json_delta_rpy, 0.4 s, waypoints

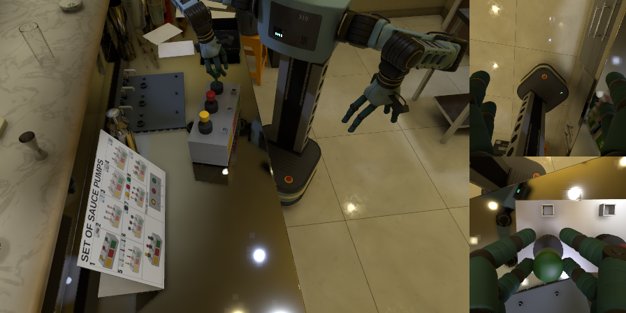R 347 -175 236, -12 28 -95, 93 37 -1, 23, tips 18 -19 131, 19 19 131, -19 22 132, -19 -22 132. L 422 379 338, 0 0 -100, 73 -69 0, 112, tips 19 66 131, 19 -66 131, -19 -66 131, -19 66 131. Base. Camera 1162 379 1000, -52 -31 -80, -51 86 0

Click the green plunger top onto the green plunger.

{"right": {"position": {"x": -0.1, "y": -2.1, "z": -3.5}, "grip": 0.21, "thumb": {"thumb_x": 0.1, "thumb_y": 0.0, "thumb_z": 0.3}, "index": {"index_x": 0.0, "index_y": -0.3, "index_z": 0.6}, "middle": {"middle_x": 0.0, "middle_y": -24.0, "middle_z": -9.0}, "ring": {"ring_x": 0.0, "ring_y": 23.0, "ring_z": -9.0}}, "left": {"position": {"x": 0.2, "y": 0.1, "z": -0.2}}, "base": {"forward": 0.0, "left": -0.2, "turn_left": 0.0}}
